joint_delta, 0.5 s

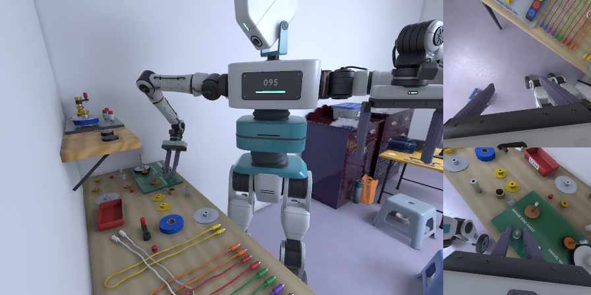R joints -17 98 -110 108 -90 -70 -12, 16 -514 43, 56 1 -83, 2 -100 0, 33. L joints 99 72 -79 123 -76 105 -127, 349 311 318, 0 0 -100, 0 -100 0, 128. Torso joints 390. Base. Camera 935 51 515, -91 -27 -32, -28 96 -3

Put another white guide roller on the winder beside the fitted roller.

R464468436500533359535505 B500500500
